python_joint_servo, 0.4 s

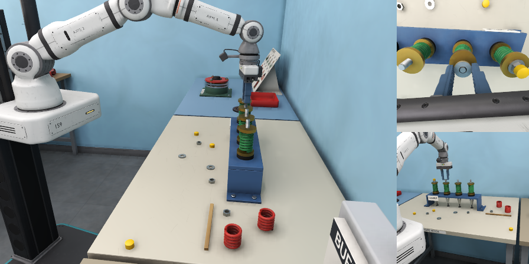R joints -21 59 49 0 72 0, 738 265 229, 0 0 -100, -37 93 0, 29. Torso joints 591. Base. Camera 928 -724 507, -32 87 -38, 94 35 1
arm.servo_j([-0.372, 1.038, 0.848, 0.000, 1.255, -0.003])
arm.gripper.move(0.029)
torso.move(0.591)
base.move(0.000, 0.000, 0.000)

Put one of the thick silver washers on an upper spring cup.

arm.servo_j([-0.373, 1.044, 0.850, 0.000, 1.247, -0.003])
arm.gripper.move(0.000)
